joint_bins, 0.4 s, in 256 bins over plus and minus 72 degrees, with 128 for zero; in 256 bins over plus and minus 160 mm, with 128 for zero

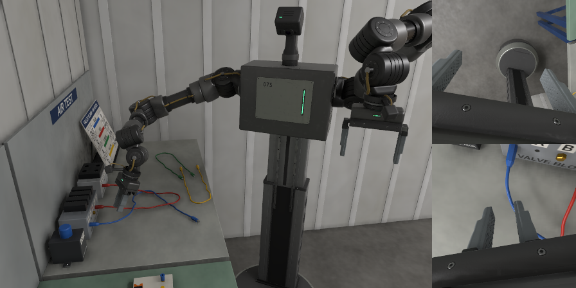R joints 47 61 -55 96 -70 -42 142, 536 -515 1009, 38 -25 -89, -55 -83 0, 28. L joints 138 25 -134 86 -74 44 140, 555 304 1372, 0 0 -100, 0 -100 0, 110. Torso joints 926. Base. Camera 1400 246 1710, -85 -36 -38, -38 92 0

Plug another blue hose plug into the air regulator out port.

119 138 128 152 140 131 110 65 128 128 128 128 128 128 128 255 128 128 128 128
